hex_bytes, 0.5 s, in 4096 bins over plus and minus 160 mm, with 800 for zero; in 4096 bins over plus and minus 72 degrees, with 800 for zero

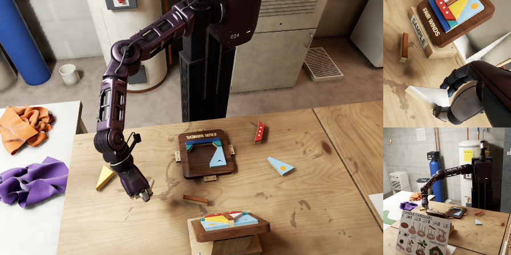R -149 777 375, 0 100 0, 66 0 -76, 25, tips 13 20 104, 20 59 106, 5 56 105, -9 36 47, -18 35 42. Base. Camera 874, 0 78 63, 100 0 0

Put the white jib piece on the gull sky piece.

8067FD6287FF7FF80EDF4800800800800800800800800800800800800800800800800800800
